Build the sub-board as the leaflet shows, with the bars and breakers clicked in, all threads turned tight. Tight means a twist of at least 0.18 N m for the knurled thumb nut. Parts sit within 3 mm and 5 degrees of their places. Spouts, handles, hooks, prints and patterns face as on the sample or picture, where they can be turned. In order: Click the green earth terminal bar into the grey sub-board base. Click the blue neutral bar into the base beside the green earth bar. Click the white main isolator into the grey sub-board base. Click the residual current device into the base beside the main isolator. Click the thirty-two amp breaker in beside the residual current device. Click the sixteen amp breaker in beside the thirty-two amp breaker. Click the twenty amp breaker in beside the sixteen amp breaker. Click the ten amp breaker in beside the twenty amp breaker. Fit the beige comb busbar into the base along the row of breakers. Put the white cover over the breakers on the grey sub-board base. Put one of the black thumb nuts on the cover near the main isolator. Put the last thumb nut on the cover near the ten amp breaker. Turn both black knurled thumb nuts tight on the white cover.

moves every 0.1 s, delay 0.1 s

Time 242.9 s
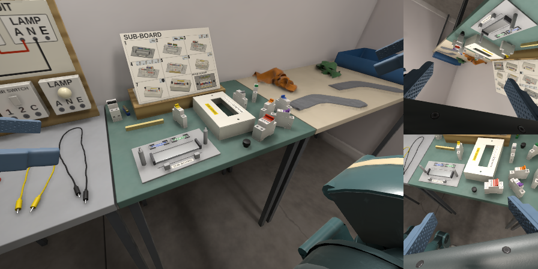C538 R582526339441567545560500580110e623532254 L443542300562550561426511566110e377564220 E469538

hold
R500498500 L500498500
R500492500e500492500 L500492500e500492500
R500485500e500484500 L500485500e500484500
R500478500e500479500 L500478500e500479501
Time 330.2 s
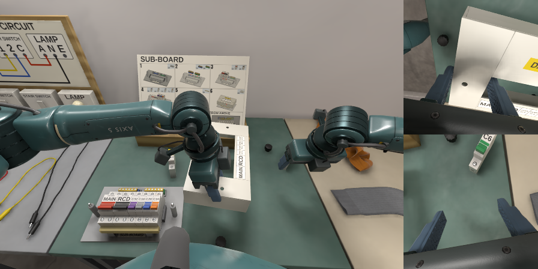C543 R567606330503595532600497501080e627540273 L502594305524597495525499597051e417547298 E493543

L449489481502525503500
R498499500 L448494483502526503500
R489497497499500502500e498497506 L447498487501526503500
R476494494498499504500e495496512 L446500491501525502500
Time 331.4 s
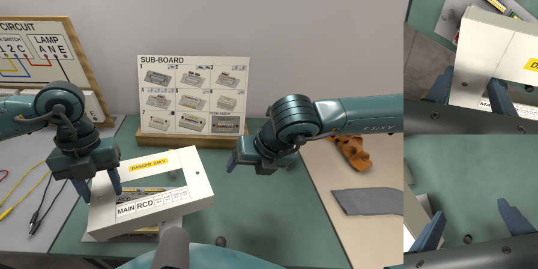C543 R521595317481595523598519504080e606534301 L439595302503597475597503524051e379545269 E493543

R439484482488496520500 L459502518498519498500
R442484482486496523500e483510512 L471501514499514498500
R453486486487496521500e491510507 L485500508500508499500e498497497
R468489490490497517500
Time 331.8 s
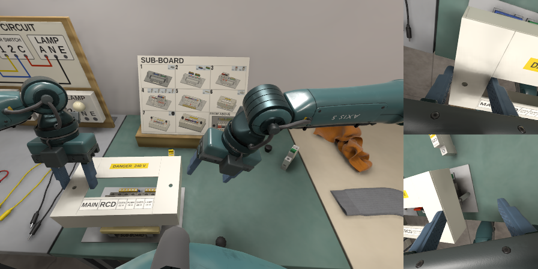C543 R497589309452588502588548503080e598538307 L426596307499596473600502502051e377544266 E493543

R484494495494498510500
hold
hold
hold
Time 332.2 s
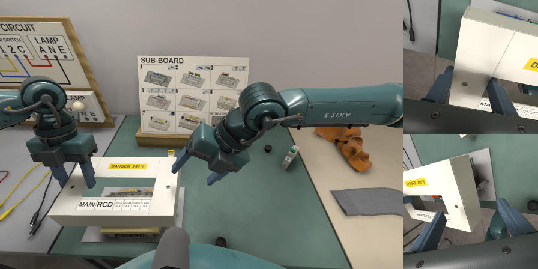C543 R494587308447585499585553502080e598540307 L426596307499596473600502502051e377545266 E493543

hold
L501499501500500498500
R501501500
L500499500
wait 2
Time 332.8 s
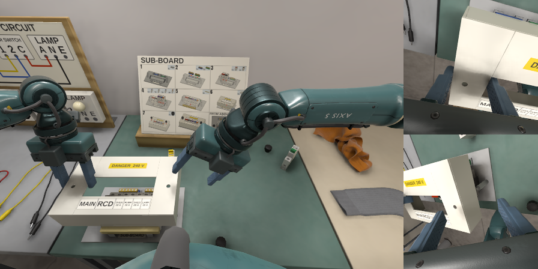C543 R494587308447585499585553502080e598540307 L426596307500596473600501502051e377545265 E493543

hold
R496507499 L500508501
R492515499 L500517501499500499500
R490521500 L500525501
R489523501 L500528501
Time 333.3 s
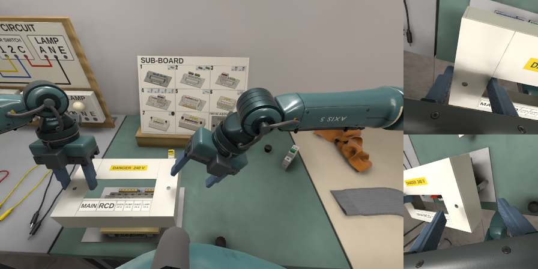C543 R492591308447585499585553502080e596543308 L426601308500596472600501502051e377547266 E493543

R489524500 L501527500
R488523499 L501522499
R487521500 L500512500
R485519500e485509507 L500504500
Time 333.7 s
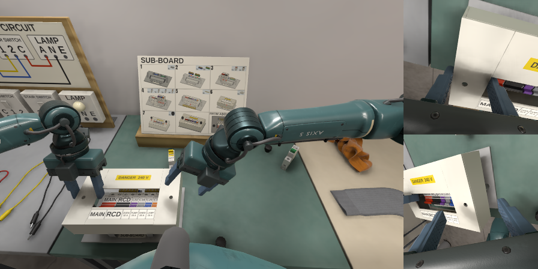C543 R487601308447585499585553502080e590549311 L426611308499596472600501502051e378551266 E493543

R483515500e482506508
R482511500
R482508500
R484507499
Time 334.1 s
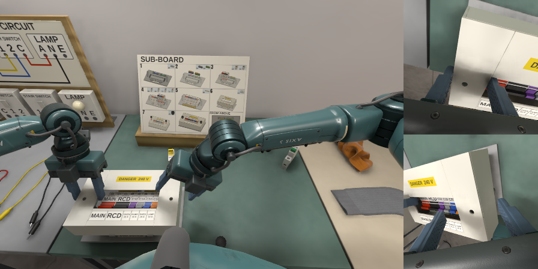C543 R480606308447585499585553502080e583551314 L426611308500596472600501502051e378550266 E493543

R488504499 L503499500
R491501500 L505499500500500498500
R493499500 L507499500
R491498500 L510500500500500499510
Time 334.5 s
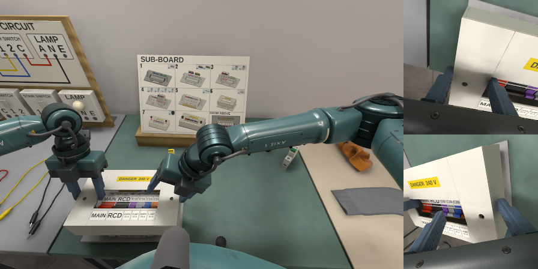C543 R476608308448586499586552501081e579552315 L426611308499596472600502502051e378551266 E493543

L511500500500500498507
L510500500
L510499500
L509499500500499495500
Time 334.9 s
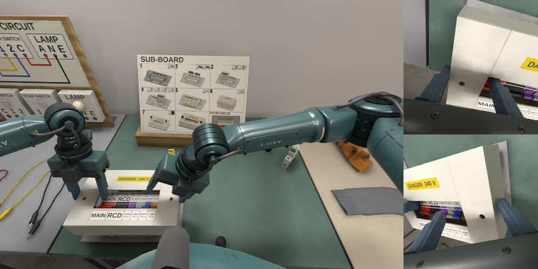C543 R476608308450587499587550501082e578551315 L427611308498596472600503503060e379551267 E493543

L509498500500497488500
L508496500500495481505
L509493501501494474500
L508491502501492470508
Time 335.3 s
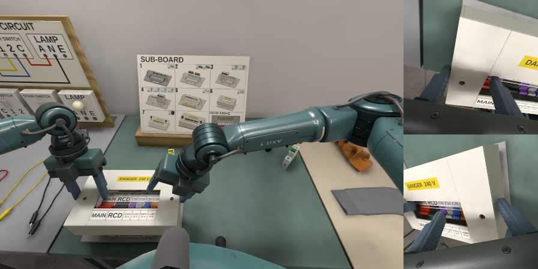C543 R476608308450587499587550501082e577551315 L427610308514595472599487507066e375551261 E493543

L509491502500491469500
L507491502500492472500
L508494502500495481500
hold
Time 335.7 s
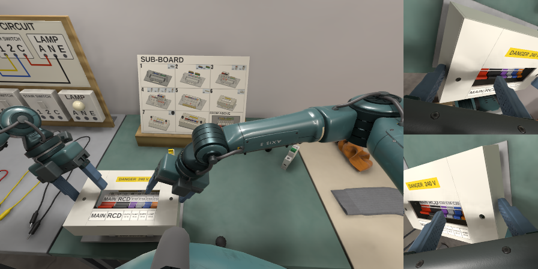C543 R476608308450586499586550501082e578551315 L427606309550583477586452517075e372553252 E493543

L509499500
hold
L509500499
R492498499501500504500 L509503499500500496500
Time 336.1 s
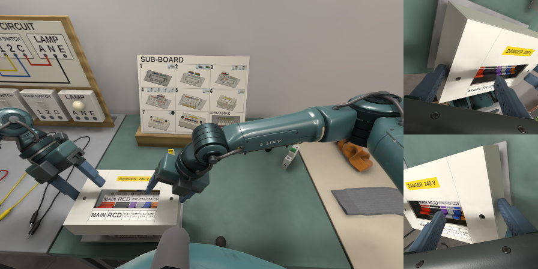C543 R476608308450587499587550501082e577551315 L427606309552582478585451517075e372553252 E493543

R492501498501500503500 L509506499501500495500
R492504498 L509509499
R492506498501500504500 L509510499e501502502
R492506499 L509510499
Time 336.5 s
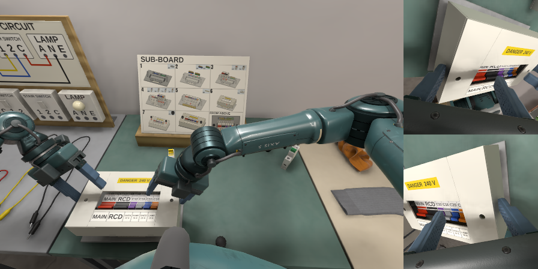C543 R476611308451587500587549501082e577553315 L427609309553582478585450516076e372553252 E493543

R492505499 L509509499
R492506499 L509510499
R493507499 L509510499
R493506499 L510510499
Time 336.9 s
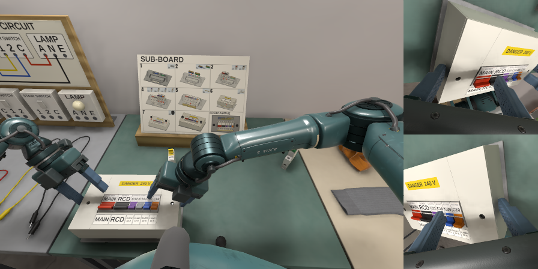C543 R476615307451587500587549501082e576555315 L427614309553582478585450516075e372554252 E493543

R493505499 L509508499
R492502499 L509505499
Re499500500
hold
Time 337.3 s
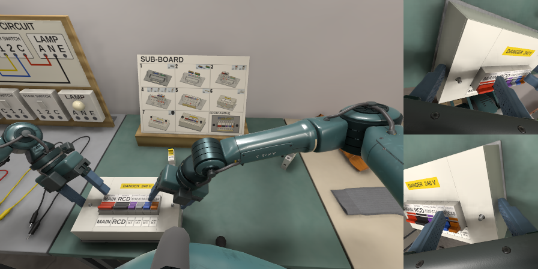C543 R476617307451587500587549501082e576556315 L427616309553582478585450516075e372555253 E493543

hold
R497498500 L505500500
R501497500 L501499500
R504495500 L497498499
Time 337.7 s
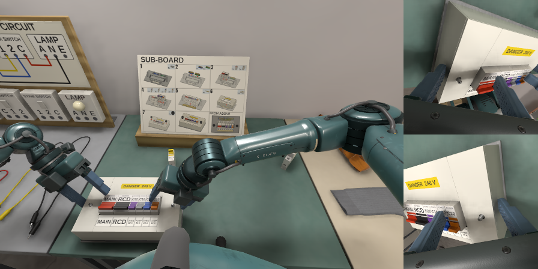C543 R476617307449586500586551502080e577556314 L427616309554581478584448516074e372555252 E493543

R507494499 L493496499
hold
L497499500
hold
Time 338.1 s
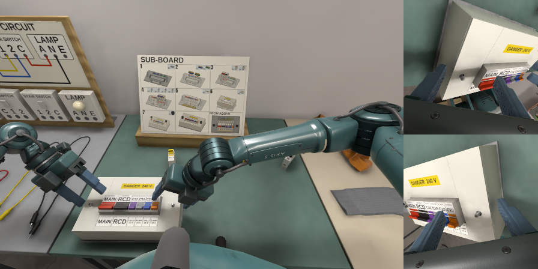C543 R478615307448585500585552502080e580555313 L425615309555580478583447517074e372555251 E493543

hold
R504489502502498499500 L502489500500499502500
R509479506505495496500 L505478499502497506500
R519476514511487491500 L514473498505491514500
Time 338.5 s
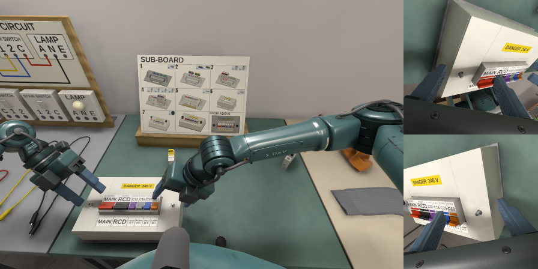C543 R480610309451587502587549509080e581552314 L427609309551584482586452519074e371553250 E493543

R529482522517480487460 L522476496508485522467
R536491527520475485500e509468499 L531483495510478524500
R538498528520473484500 L537492494511474522500
R538502528518472484500 L543498492510471517500
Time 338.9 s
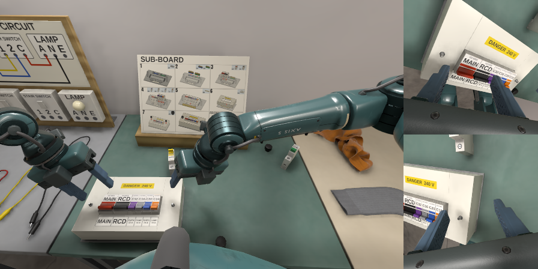C543 R495606320467594513584522550056e585539314 L440602307523597506588477542051e371548252 E493543

R537503528517472484500 L547500492510469511500
R538504530516470484500 L553502489507466504500
R540504531515468484500 L559503487504464497500
R541504532513466484500e518488490 L563504485499463492500
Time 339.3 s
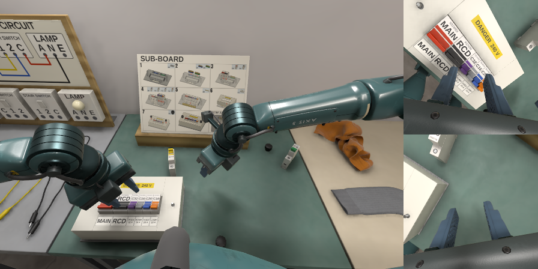C543 R509607331479595523560494580040e592534311 L460603304511597522565477572041e382553271 E493543

R542504531511465484500e516489490 L565504483494463489500
R542504532509465485500e517491489 L564506482490464489500e555531537
R543505531506464485500 L563508481486464490500e561533530
R543504532504463485500 L562513481485464495500
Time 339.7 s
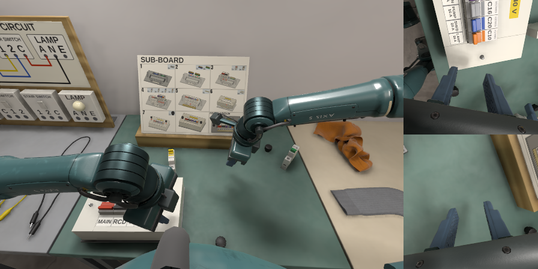C543 R526610344487595527511474596040e599531306 L487606297515598517517481597041e405566287 E493543

R542503531502463486500 L560517481485465501500
R542504530499462487500 L552526482487469506500
R543505530497462488500 L542535485490474509500e559516505
R542506529494462489500 L526537491494483508500
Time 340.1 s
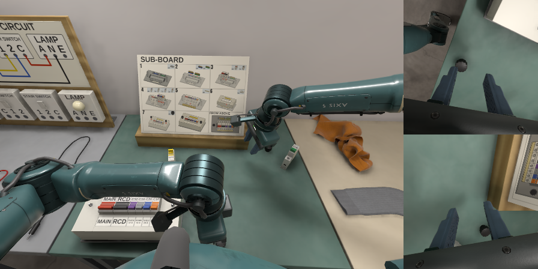C543 R543612358492597522456477587040e603531303 L508617290503600503473498596041e433575293 E493543

R541508528492462489500 L512532496497492504500
R538514526490463491500 L503521499499498501500
R535522523489466493500
R527526517491474495500
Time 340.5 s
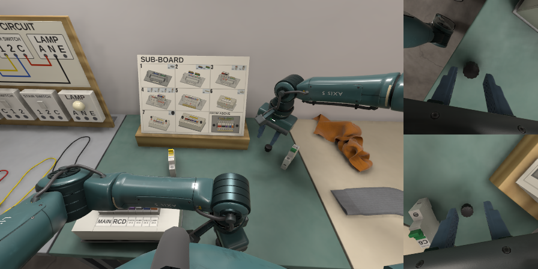C543 R561619370498600503414496552040e598537307 L512626289499600501467499594041e438579292 E493543

R516526510495485497500 L500500500500500500500
R506518504498494498500
R502508502500498499500
hold
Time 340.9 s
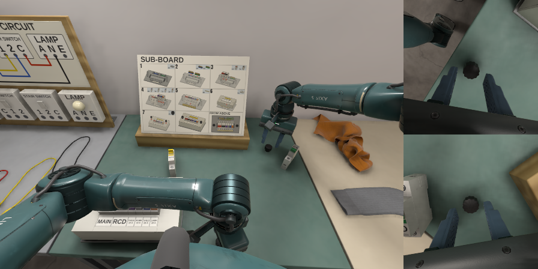C543 R563626372499600500410500544040e594542309 L512626289499600500466499594041e438579292 E493543

hold
R500500500
hold
L500501500
L499507501
L499514501
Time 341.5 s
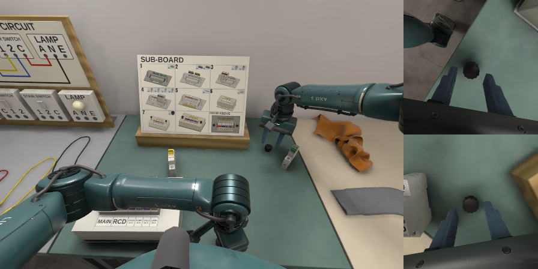C543 R563626372500600500410499544040e594542309 L512627289499600501466499594041e437579292 E493543

L499516501
L500513500500500500460
L500508500
hold
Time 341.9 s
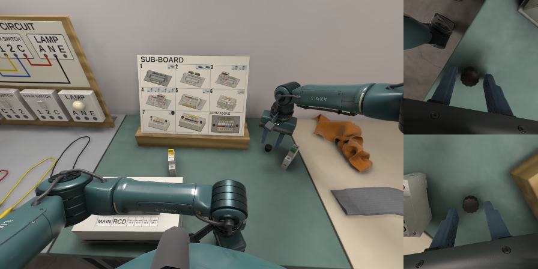C543 R563626372500600500410499544040e594542309 L511633289499600501466499594041e437581291 E493543

hold
hold
hold
hold
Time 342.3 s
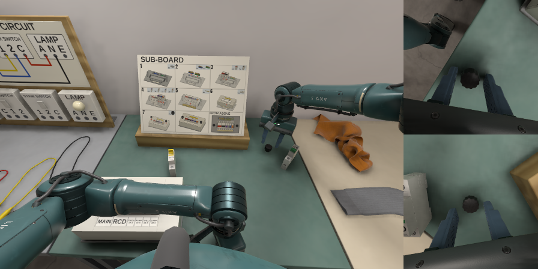C543 R563626372500600500410499544040e594542309 L511633289499600501466499594034e437581291 E493543

hold
hold
L499489501500499500500
L497476503501496499500
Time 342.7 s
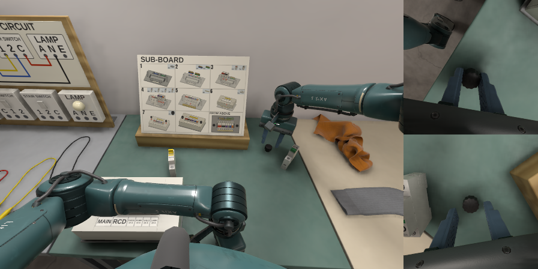C543 R563626372500600500410499544040e594542309 L511632289499600500466499594025e437580291 E493543

L490463510503488496500
L481458518505479494500
L473462524506471493500
L468471526506466492500e462489497
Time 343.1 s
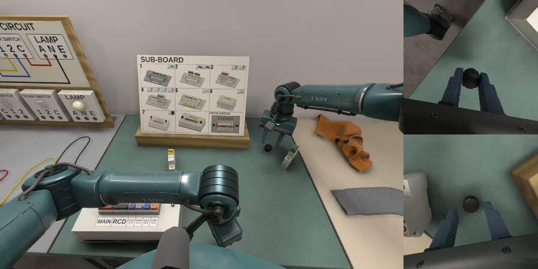C543 R563626372500600500410499544040e594542309 L506617294505600506447497585025e428576292 E493543

L466479525505464492500e459486495
L464483524504463492500
L463486522503463492500
L462489519502462492500
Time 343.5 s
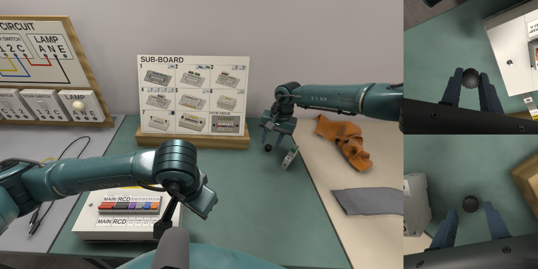C543 R563626372499600500410499544040e594542309 L491608304510598518412501547025e411572288 E493543

L461490517502462493500
L460491515500462494500
L459491513499463494500
L459491510498463494500
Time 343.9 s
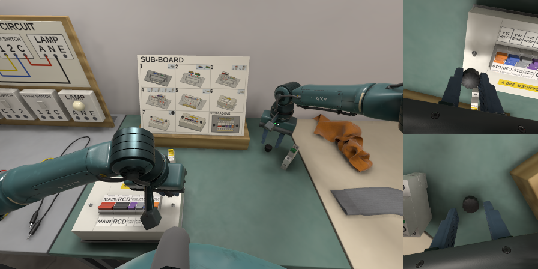C543 R563626372499600500410499544040e594542309 L475604311509596525401510494025e399573279 E493543

L458491507497463495500e474491482
L458491504495462495500e473483484
L458491502495462495500
L457492499494463496500e475485480
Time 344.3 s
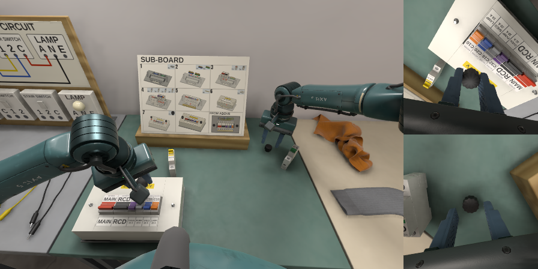C543 R563626372499600500410499544040e594542309 L455600313502597523424517438025e388568271 E493543

L457494496492463496500e476482479
L457495494491463496500
L458500492491463497500
L458507490490464497500
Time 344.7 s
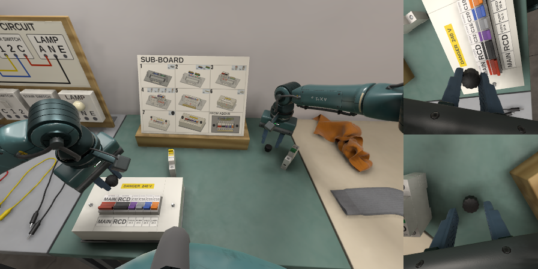C543 R563626372499600500410499544040e594542309 L439598311499599514461512409025e379563261 E493543

L463518489490468498500
L470528490491474498500
L482530493495484499500
L491526497498493500500
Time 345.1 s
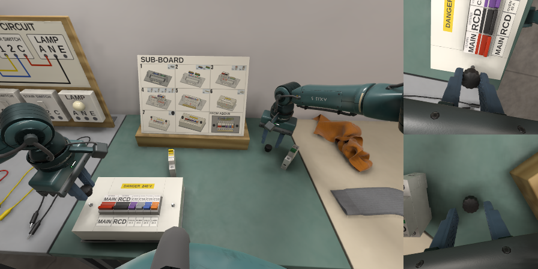C543 R563626372500600500410499544040e594542309 L425606306499600500503500400025e374563251 E493543

L498516499
hold
hold
hold
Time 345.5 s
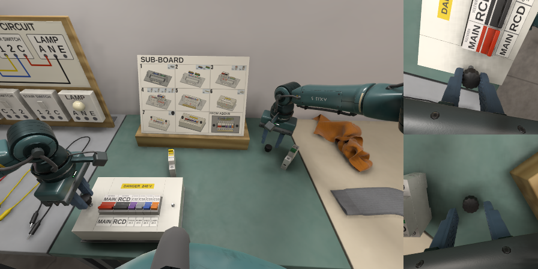C543 R563626372500600500410499544040e594542309 L424612306499600500506500400025e374564251 E493543

hold
L500500500
R500504500 L500502500
R500510500 L500505501
R499515499 L501506501
R499516500 L501506500
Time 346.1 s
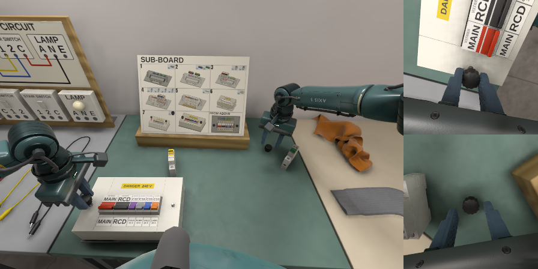C543 R563628372500600500410499544040e593544310 L424613306499600500506500400025e374565251 E493543

R500512500500500500460 L500505500
R500506500 L500505500
R500503500 L500505500
hold
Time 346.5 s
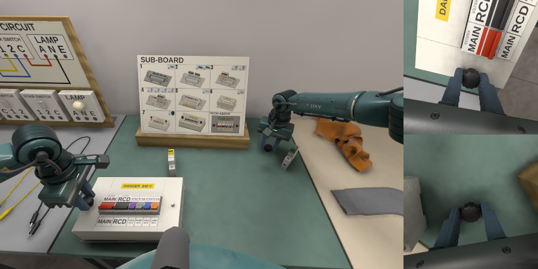C543 R563632372500600500410499544026e592546310 L424615306499600500506500400025e375565250 E493543

hold
hold
hold
R499489499500499500500
R495475496502497500500
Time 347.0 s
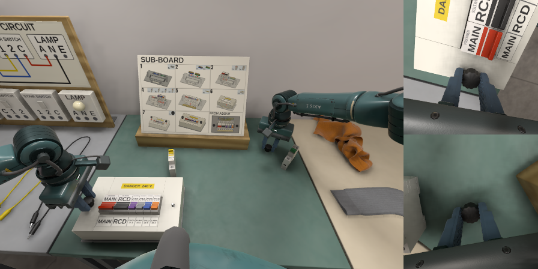C543 R563632372500600500410499544025e593545310 L424615306499600500506500400025e375565250 E493543

R483463489507492500500e517471491 Le500501500
R470460480511487499500
R459464472513482499500
R453472468513479499500
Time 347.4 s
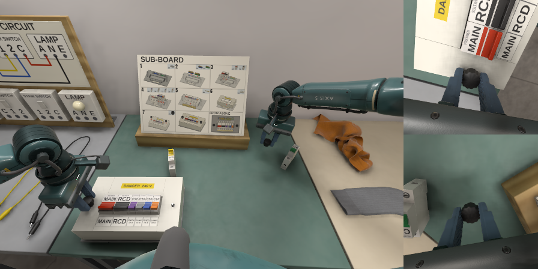C543 R555617366500599512405496531025e600533305 L424615306499600500506500400025e375565250 E493543

R448480464511477499500
R446484462509476499500
R445487461506475499500
R445490460503476499500e479490512
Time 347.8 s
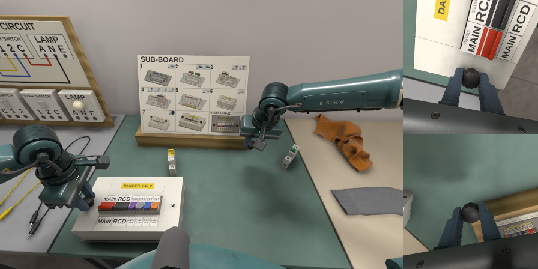C543 R531608348493596527400495492025e599528306 L424615306499600500506500400025e375565250 E493543

R445491459500476499500e471490515
R446492458498476498500e467490516
R447493458496476497500e462491516
R447492458495476496500
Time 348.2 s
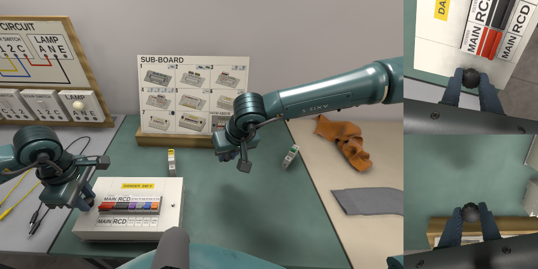C543 R512605332488596524407498463025e585524312 L424615306499600500506500400025e375566250 E493543

R447494457492475494500
R448497457490476492500
R452505459490477491500
R458513463490480491500
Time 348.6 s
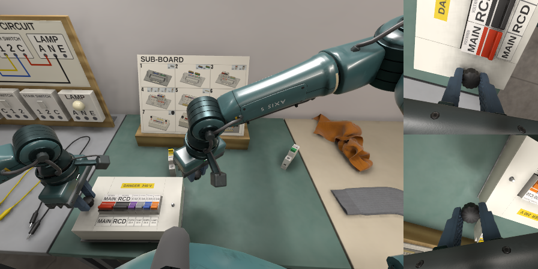C543 R491603314492599509425500434025e562523317 L424615306499600500506500400025e375565250 E493543

R472519475493486494500
R486521487496493497500
R496515496
hold
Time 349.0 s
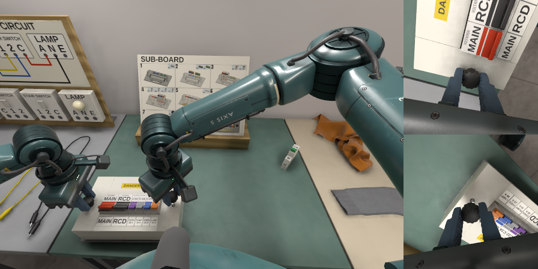C543 R481610305500600500438500422025e550529318 L424615306499600500506500400025e375565250 E493543

R500500501500500500500
hold
hold
hold
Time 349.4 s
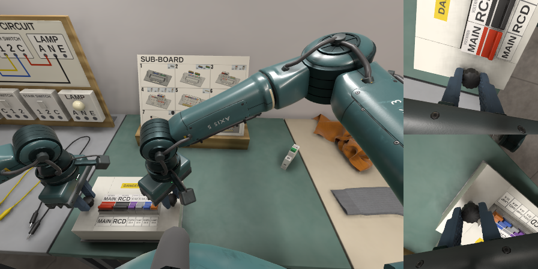C543 R481611305500600500438500422025e550529318 L424615306499600500506500400025e375565250 E493543

hold
hold
R499500501
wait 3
R500503499
R501506499
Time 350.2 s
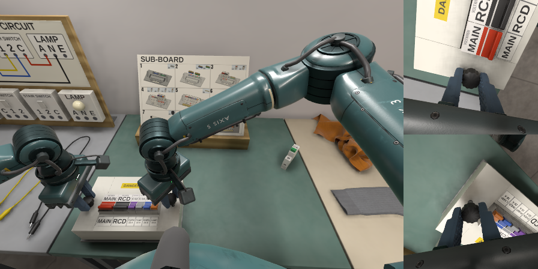C543 R480611305499600500438500422025e549529318 L424615306499600500506500400025e375565250 E493543

R501507499
R500506500
R500505501
R500505501
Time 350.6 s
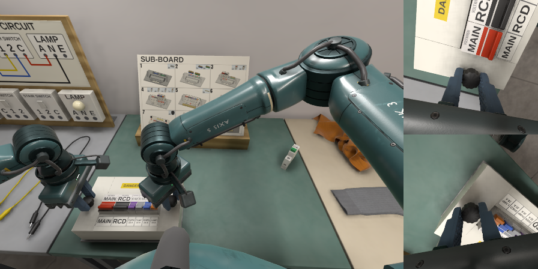C543 R480614305500600500438500422025e549531318 L424615306499600500506500400025e375565250 E493543

hold
hold
R500501500500516500500e496496499 L500501500500516500500
R500501500500533500500 L500501500500533500500
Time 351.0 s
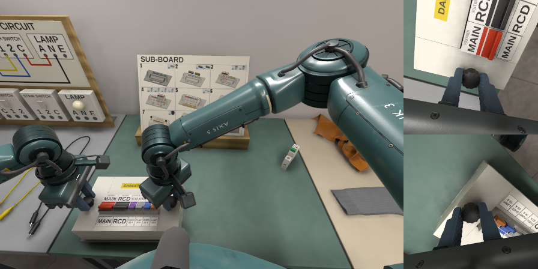C543 R480614305499600500432500427025e548530318 L424615306499600500498500400025e374565250 E493543

R500501500500546500500 L499501500500546500500
R500501500500553500500 L499501500500553500500
R500502500500557500500 L499501500500557500500e498492501
R500502500500558500500 L499501500500558500500
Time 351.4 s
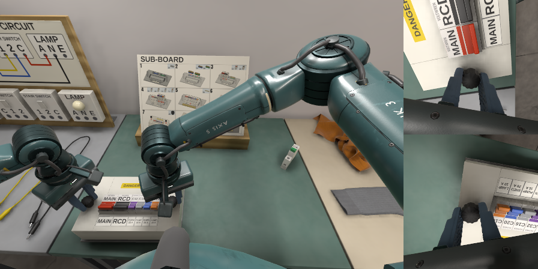C543 R480614305500600500402500479025e548530318 L424615306499600500441499419025e374563251 E493543

R500502500500558500500 L499501500500558500500
R500502500500558500500e497497499 L499501500500557500500
R500502500500558500500 L499501500500557500500
R500502500500558500500 L499502500500558500500
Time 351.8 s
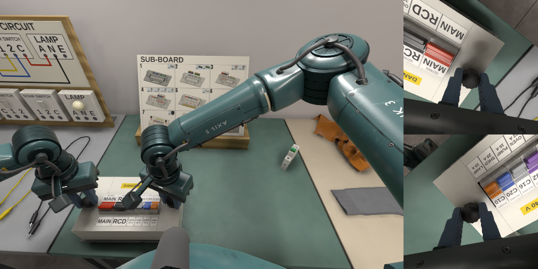C543 R480614305500600500424500566025e547528318 L424614306499600500400499499025e373561251 E493543

R500502500500558501500 L499502500500558501500
R500502500500558501500 L499502500500557501500
R500502500500558500500e498496499 L499502500500557500500e500494501
R500502500500557500500 L499502500500557500500
